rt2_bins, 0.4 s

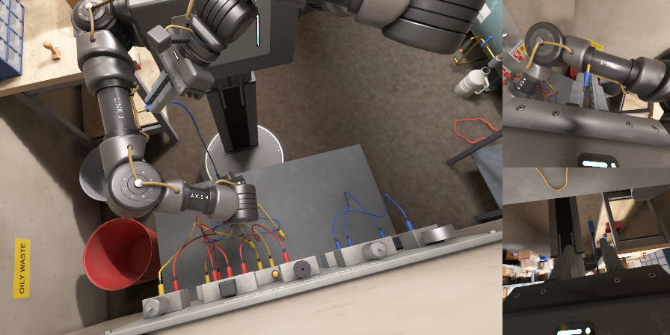R 350 -95 183, -67 -12 -73, 18 -98 0, 45. L 321 -160 619, 20 -76 -61, -97 -26 1, 10. Base. Camera 649 -33 1078, -33 4 -94, 22 97 -4

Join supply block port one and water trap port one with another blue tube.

0 128 128 128 128 128 128 150 128 128 128 128 128 128 254 128 128 128
